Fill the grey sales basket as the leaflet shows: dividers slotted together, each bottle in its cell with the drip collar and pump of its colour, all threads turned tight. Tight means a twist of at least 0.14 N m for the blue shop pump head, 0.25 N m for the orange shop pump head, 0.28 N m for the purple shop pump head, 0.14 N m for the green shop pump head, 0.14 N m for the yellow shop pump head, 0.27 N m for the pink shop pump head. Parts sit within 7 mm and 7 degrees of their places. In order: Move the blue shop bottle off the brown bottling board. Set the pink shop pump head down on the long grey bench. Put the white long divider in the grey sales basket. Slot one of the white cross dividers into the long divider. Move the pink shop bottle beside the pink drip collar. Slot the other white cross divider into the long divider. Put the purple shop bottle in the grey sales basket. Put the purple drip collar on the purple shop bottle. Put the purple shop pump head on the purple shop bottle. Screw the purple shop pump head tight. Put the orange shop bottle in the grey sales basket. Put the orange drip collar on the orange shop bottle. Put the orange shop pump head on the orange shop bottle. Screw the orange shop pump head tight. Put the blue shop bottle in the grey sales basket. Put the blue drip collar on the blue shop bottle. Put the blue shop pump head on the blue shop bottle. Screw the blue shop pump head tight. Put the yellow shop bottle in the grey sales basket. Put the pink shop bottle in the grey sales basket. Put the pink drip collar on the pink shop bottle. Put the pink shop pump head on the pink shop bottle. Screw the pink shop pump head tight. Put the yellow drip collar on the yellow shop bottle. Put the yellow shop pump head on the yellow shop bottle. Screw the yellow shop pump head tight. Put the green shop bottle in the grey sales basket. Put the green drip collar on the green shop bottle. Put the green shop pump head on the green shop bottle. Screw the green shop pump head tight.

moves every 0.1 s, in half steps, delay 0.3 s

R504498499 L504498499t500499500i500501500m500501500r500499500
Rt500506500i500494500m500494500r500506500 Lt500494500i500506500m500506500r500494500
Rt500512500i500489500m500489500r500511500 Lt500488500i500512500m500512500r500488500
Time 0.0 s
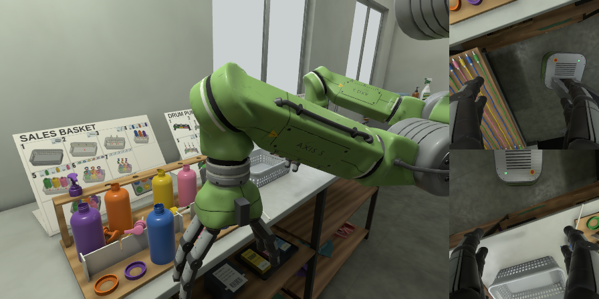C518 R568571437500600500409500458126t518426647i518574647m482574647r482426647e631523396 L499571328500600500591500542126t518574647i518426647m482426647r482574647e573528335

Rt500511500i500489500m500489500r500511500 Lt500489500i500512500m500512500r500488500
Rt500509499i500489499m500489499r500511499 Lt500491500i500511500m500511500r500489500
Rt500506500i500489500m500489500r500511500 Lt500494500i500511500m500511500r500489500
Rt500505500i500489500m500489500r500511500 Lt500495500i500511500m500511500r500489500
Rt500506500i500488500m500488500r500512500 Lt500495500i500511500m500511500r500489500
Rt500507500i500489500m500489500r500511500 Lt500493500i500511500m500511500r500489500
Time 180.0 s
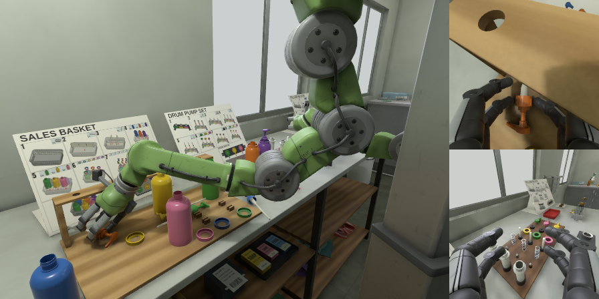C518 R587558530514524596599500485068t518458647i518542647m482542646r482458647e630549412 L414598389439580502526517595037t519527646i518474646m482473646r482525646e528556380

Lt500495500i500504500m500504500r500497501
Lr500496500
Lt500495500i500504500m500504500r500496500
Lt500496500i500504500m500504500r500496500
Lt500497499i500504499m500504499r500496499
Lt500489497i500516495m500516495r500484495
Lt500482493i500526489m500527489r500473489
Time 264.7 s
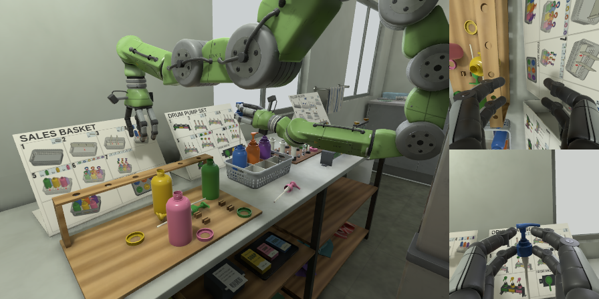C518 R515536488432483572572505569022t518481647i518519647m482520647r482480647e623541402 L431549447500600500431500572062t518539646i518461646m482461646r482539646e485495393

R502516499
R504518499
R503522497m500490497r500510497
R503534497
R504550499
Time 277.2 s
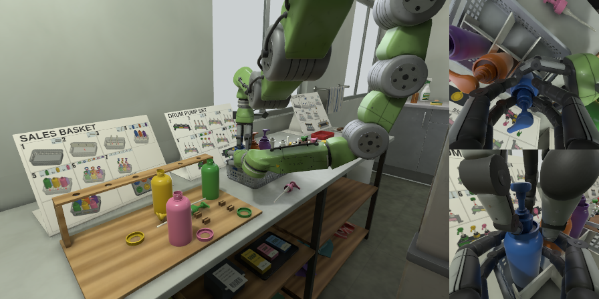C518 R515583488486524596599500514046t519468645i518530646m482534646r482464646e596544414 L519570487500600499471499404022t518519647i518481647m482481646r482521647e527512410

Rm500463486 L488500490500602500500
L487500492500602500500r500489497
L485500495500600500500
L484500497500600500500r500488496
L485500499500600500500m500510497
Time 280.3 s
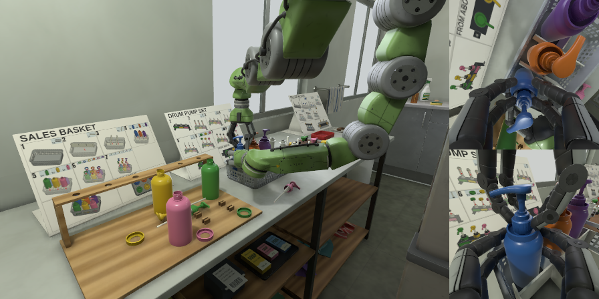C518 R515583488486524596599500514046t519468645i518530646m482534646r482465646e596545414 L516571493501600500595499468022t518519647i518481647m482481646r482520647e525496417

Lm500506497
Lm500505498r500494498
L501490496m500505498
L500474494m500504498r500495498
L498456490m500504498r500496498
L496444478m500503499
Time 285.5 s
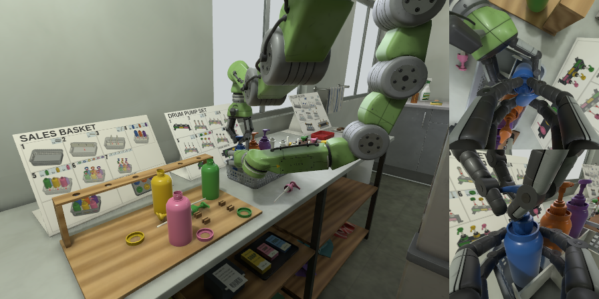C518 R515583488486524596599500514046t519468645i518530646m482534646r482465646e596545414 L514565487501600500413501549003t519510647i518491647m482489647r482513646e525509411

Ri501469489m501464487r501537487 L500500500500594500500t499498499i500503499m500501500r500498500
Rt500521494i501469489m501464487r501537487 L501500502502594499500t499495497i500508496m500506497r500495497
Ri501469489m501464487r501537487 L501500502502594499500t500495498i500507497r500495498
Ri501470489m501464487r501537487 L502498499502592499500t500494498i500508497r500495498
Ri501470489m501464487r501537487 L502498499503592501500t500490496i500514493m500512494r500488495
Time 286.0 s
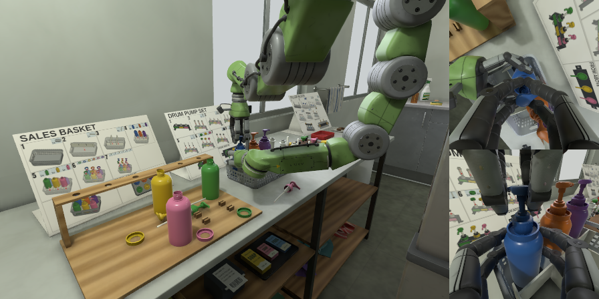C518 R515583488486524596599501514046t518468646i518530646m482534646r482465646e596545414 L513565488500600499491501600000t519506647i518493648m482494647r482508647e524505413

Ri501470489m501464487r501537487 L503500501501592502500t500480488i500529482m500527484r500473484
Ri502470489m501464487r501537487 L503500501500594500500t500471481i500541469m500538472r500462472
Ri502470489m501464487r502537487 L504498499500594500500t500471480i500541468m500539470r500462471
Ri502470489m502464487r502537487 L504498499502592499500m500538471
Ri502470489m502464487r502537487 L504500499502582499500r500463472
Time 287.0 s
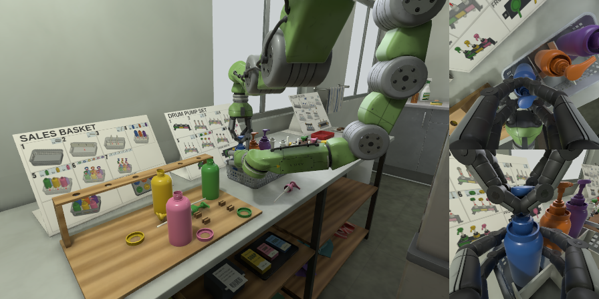C518 R515583488486524596599501514046t519469646i518530646m482534646r482465646e596545414 L514565490500600500600500505000t519503645i518494647m482497646r482505645e525501413

Ri502470490m502464487r502537487
Ri502470490m502464487r502537487 L501500497500504500500
Ri502470490m502464487r502537487 L501500497500512500500
Ri502470489m502464487r502537487 L501500497501518502500
Ri502470490m502464487r502537487 L502500495501520502500
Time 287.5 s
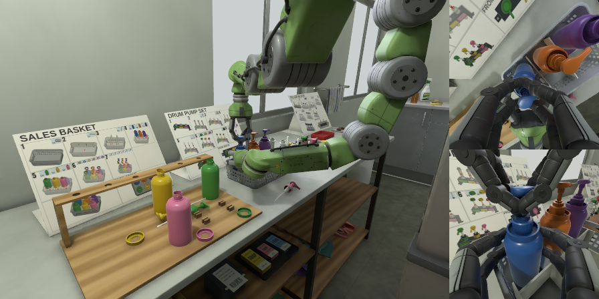C518 R515583488486524596599501514046t518468646i518530646m482534646r482465646e596545414 L515565490500600501600500500000t519502645i518493647m482497645r482505645e525501413

Ri502470490m502464487r502537487 L502500495498516501500
Ri502470490m502464487r502537487 L501500496498508501500
Ri502470490m502464487r502537487
Ri502470490m502464487r502537487
Ri502470490m502464487r502537487
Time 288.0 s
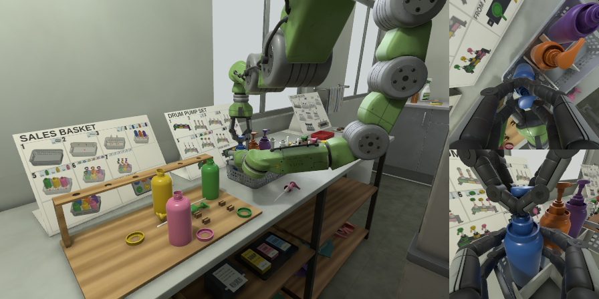C518 R515583488486524596599501514046t518468646i518530646m482534646r482465646e596545414 L515565490500600500599500487000t519502645i518493647m482497645r482505645e525500413

Ri502470490m502464487r502537487 L501500497500494500500t499477485i500539472m500533476r500467477
Ri502470490m502464487r502537487 L499500498500480500500t499493494i500520487m500515490r500484490
Ri502470490m502464487r502537487 L499500496501462502500t499512500i500495497m500492499r500507499
Ri502470490m502464487r502537487 L499500496501444502500t500518501i500485499m500483501r500516501
Ri502470489m502464487r502537487 L499498496500442500500t500518502i500485501r500515502
Ri502470489m502464486r502537487 L497498497500452500500t500515502
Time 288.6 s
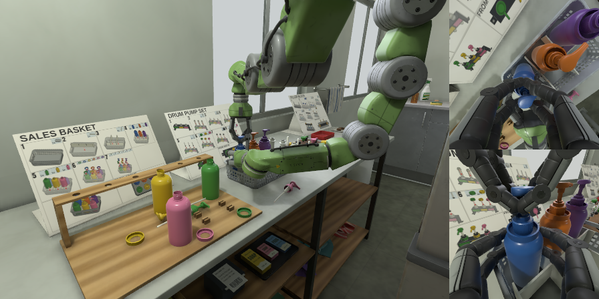C518 R515583488486524596599501514046t518468646i518530646m482534646r482465646e596545414 L514565490500600500600500502000t519506645i518494646m482495645r482506645e525501413

Ri502470489m502464486r502537487 L499498498500470500500t500505501
Ri502470489m502463486r502537487 L499498498500486500500t500499500
Ri502470490m502463487r502537487 L501490497
Ri502470490m502463487r502537487 L501474496
Ri502469489m502463486r502537487 L501460496t500499500
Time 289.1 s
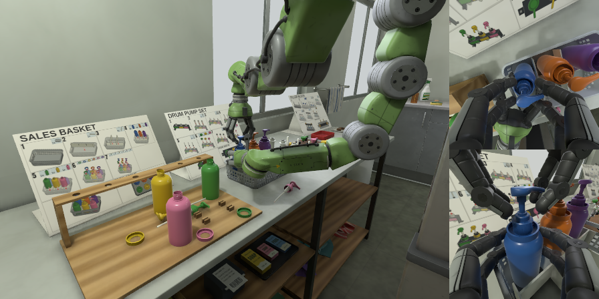C518 R515583488486524596599500514046t518468646i518530646m482534646r482465646e596545414 L514565490500600500592500538028t519524647i518480647m482480646r482521647e525502413

Ri502469489m502463486r502537487 L499454498
Ri502470490m502463487r502537487 L499462498
Ri502470490m502463487r502537487
Ri502470490m502463487r502537487
Ri502470489m502463486r502537487
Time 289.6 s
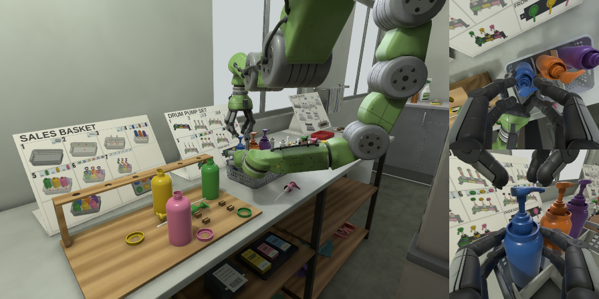C518 R515583488486524596599500514046t518468646i518530646m482534646r482465646e596545414 L514556490500600501592500538026t519521647i518479647m482480647r482521647e525499413

Ri502470489m502463486r502537487
Rt500511497i501484496m501480495r501520495 L501498497
Rt500501500i500500501m500500501r500501500
Rt500499500i500501500m500501500r500499500
Rt500499500i500501500m500501500r500499500
Rt500498500i500501499m500501500r500498500
Rt500498500i500502500m500502500r500498500
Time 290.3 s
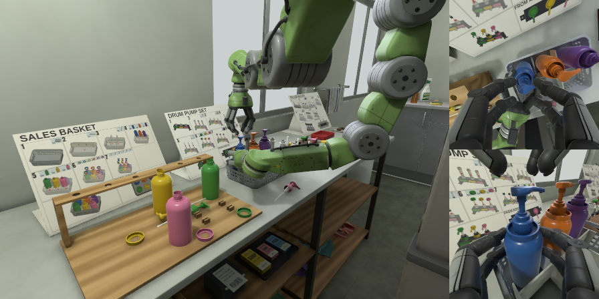C518 R515583488486524596599500514050t518467646i518532647m482536646r482463646e596545414 L514556490500600500592500538026t519521647i518479647m482480647r482521647e525498413

Rt500492500i500509500m500507500r500493500
Ri500511500r500492500
Ri500507500m500504500r500492500
Rr500493500
R501496485t500500501 L491492493500498500500
R504490464 L474482488500494500500
R504482447499500498500 L456468484500490500500
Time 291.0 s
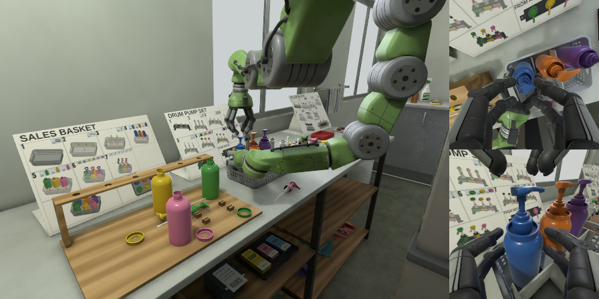C518 R515583488486524596599500514068t519458646i518542646m482542646r482456646e596545414 L514556490500600500592500538026t519521647i518479647m482480647r482521647e525498413

R500472436497498497500 L441458477500488500500
R488454436492496495500r500504500 L430452472500486500500
R471432443483492489500r500506500 L423448470500484500500
R455422446477490485500 L421446471498484501500
R445424443476490485500 L422448473498484501500
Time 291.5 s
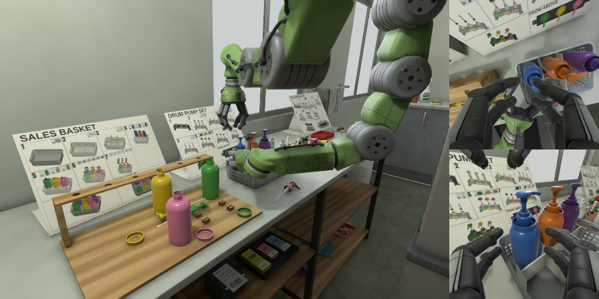C518 R515578476485527595599499516068t519459647i518542646m482542646r482452646e600545413 L503548486500600500589500546026t519521647i518479647m482480647r482521647e519496411

R439438437474488486500 L424446472500484500500
R432458429472482487500 L424446472500484500500
R428476426472480487500 L426448472498484501500
R428488424474480488500 L431450474498484501500
R427494422475480490500 L446460479500488500500
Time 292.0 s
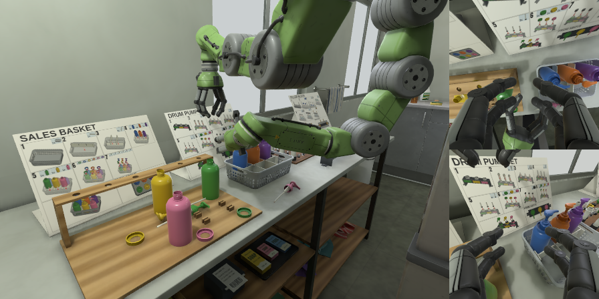C518 R501561460480549585596492527068t519459647i518542646m482542646r482458646e588541411 L482534479500600501581499559026t519521647i518479647m482480647r482521647e508487408

R430496423476482492500 L462472484501492502500
R428494426474482492500 L480484490
R428496426473480491500 L494492496498498501500
R428498424473480491500
R428498426472478489500 L504498499500500500500
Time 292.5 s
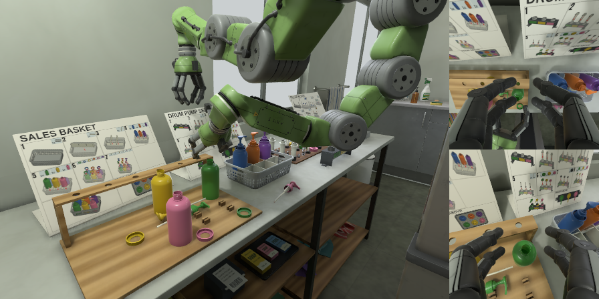C518 R481560439473569567588490546068t519459647i518542646m482542646r482458646e570534407 L466524474500600500574500568026t519521647i518479647m482479647r482521647e501480407

R435512432473478491500 L504498499
R445536441477482496500
R460548459483486500500
R474542482487490500500
R489528498492494501500
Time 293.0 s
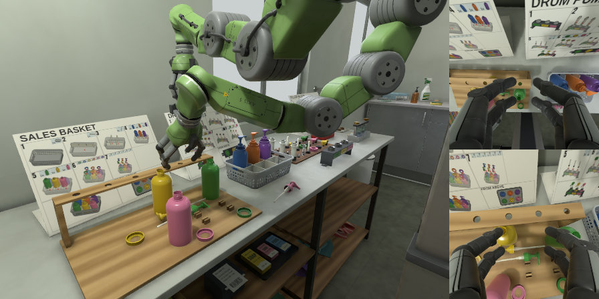C518 R461562418470585543577495564068t519459647i518542646m482542646r482458646e554524404 L465523474500600500573500568026t519521647i518479647m482480647r482521647e501479407

R499512503
hold
hold
hold
hold
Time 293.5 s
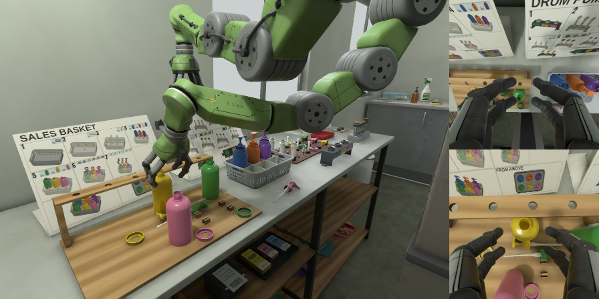C518 R456571414469588534573499568068t519459647i518542646m482542646r482458646e552523404 L465523474500600500573500568026t519521647i518479647m482480647r482521647e501479407

hold
R505498502 L504498501
hold
hold
hold
hold
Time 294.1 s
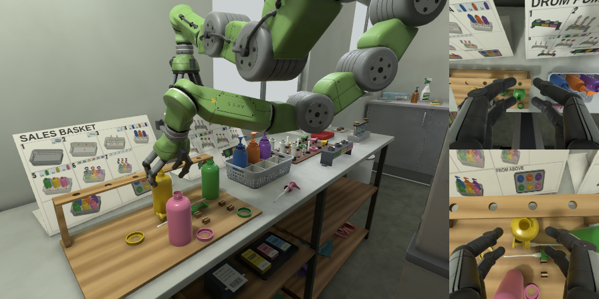C518 R456570414468588534573500568068t519459647i518542646m482542646r482458646e552524404 L466523474500600500573500568026t519521647i518479647m482480647r482521647e501479408

R496516506t500501500i500498500m500498500r500502500
R490534512t500504500i500494500m500494500r500506500
R485544518t500501500i500498500m500498500r500502500
R484548521 L504498499
R486540516
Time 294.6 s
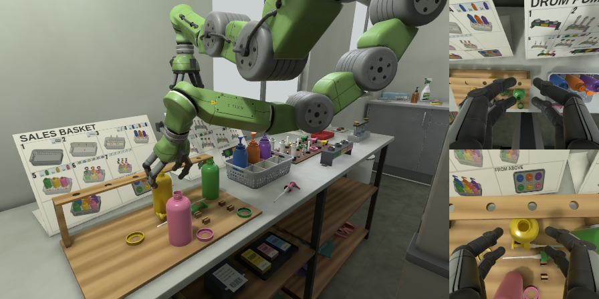C518 R455574416469588534573499568065t519460647i518541646m482541646r482459646e551523405 L466523474500600500573500568026t519521647i518479647m482480647r482521647e501479408

R493526509
R499510504
hold
hold
R503500501501500502500
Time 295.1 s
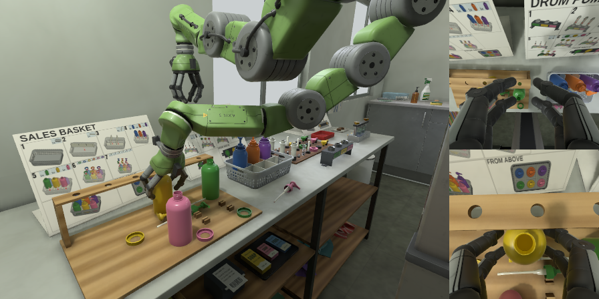C518 R451584419469589534573499568064t519460647i518540646m482540646r482460646e548521406 L466523474500600500573500568026t519521647i518479647m482480647r482521647e501479407

R503500501
hold
Rt500503499i500497500m500497500r500503500
Rt500508499i500492500m500492500r500508500
Rt500512500i500488500m500488500r500512500
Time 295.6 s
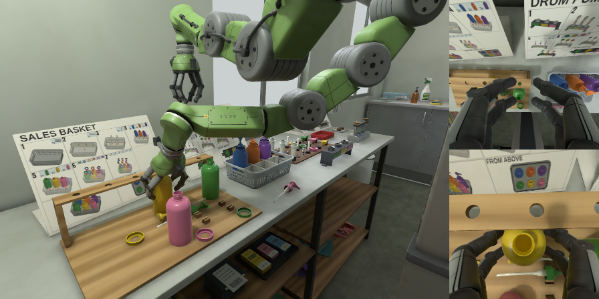C518 R451584420468588535573500568064t519460647i518540646m482540646r482460646e548522406 L466523474500600500573500568026t519521647i518479647m482480647r482521647e501479407

Rt500504500i500496500m500496500r500503500
Rt500504500i500493499m500494499r500506499
Rt500509498i500485497m500486497r500515497
Rt500516496i500476494m500477494r500524494
Ri500478494r500523494
R504498499501500502500 L501498497
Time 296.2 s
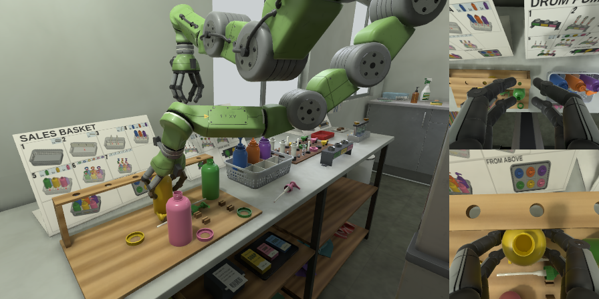C518 R451584420468588535573500568049t519468646i518532646m482532646r482467646e548522406 L466523474500600500573500568026t519521647i518479647m482480647r482521647e501479407

R508496493507500508500 L487498488
R514492486516500514500 L470498477
R515482484516500515500 L454498466
R514468484513500512500 L442498457
R512460487506500506500 L439498454
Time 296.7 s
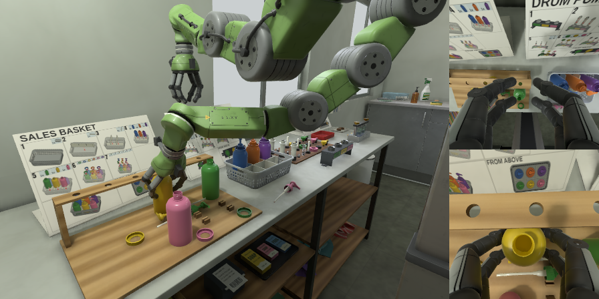C518 R452584419465586538573500568046t519469646i518531646m482531646r482469646e552525405 L463523472500600500573500568026t519521647i518479647m482480647r482521647e499479406

R513450489 L443498459
R522446484 L457498471
R537446478502498499500 L474500480
R565450491500488500500 L490498489
R591456510499478498500
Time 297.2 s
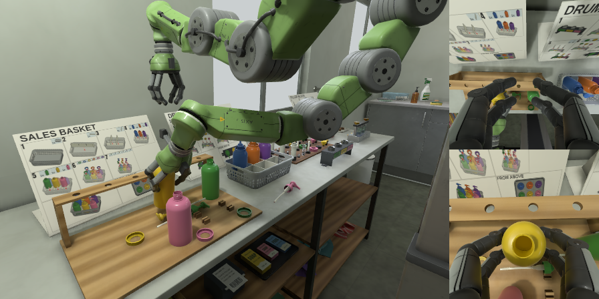C518 R455573415459580544573501568045t519469646i518531646m482531646r482469646e558528403 L447523462500600500573500568026t519521647i518479647m482479647r482521647e492478401

R602460523499472496500 L506496500
R604462528499472496500
R602466535499472496500
R598472541499474496500e590520525
R593480551499484496500e581516519
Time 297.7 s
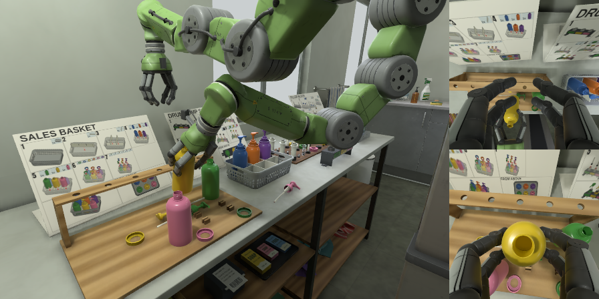C518 R475561416452580535560501580045t519469646i518531646m482531646r482469646e580537408 L445523460500600500573500568026t519521647i518479647m482480647r482521647e491478401

R588488562499496496500e572508512
R579498571498510494500e558502507
R571506578498522494500e543500501
R569510584498528494500e533502498
R565512585498528494500
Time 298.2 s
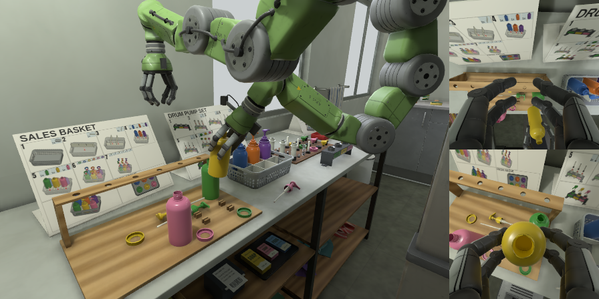C518 R499555428449582526546501589045t519469646i518531646m482531646r482469646e599540413 L444523460500600500573500568026t519521647i518479647m482480647r482521647e491478401

R564514588498526494500
R564514588498526494500
R564514588498528494500
R564512588499528496500
R564514588499526496500
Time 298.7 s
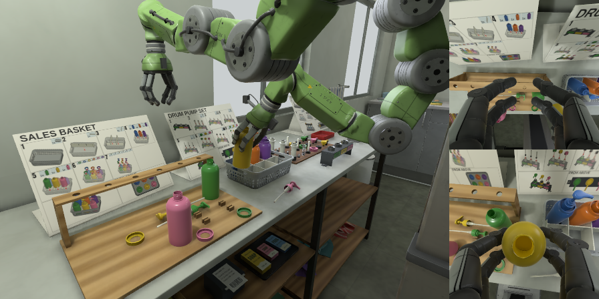C518 R519558453460585534567502575045t519469646i518531646m482531646r482469646e610540411 L444523460500600500573500568026t519521647i518479647m482480647r482521647e491478401

R564514588498526494500
R560512584498526494500
R555514576499524496500
R541516553501516497500
R524520530501510497500
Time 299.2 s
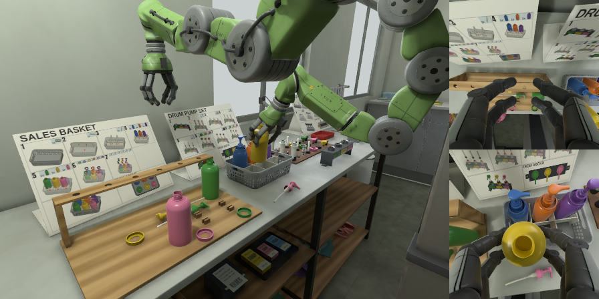C518 R534561475470587539581502558045t519469646i518531646m482531646r482469646e610540410 L445523460500600500573500568026t519521647i518479647m482480647r482521647e491478401

R510512511
R504504501
hold
hold
hold
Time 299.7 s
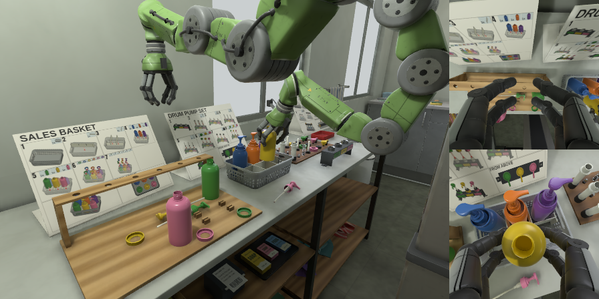C518 R544565487477588541588500547045t519469646i518531646m482531646r482469646e608540411 L445523460500600500573500568026t519521647i518479647m482480647r482521647e491478401

hold
hold
R499500498
hold
R501498497
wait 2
R501522497
R501546496
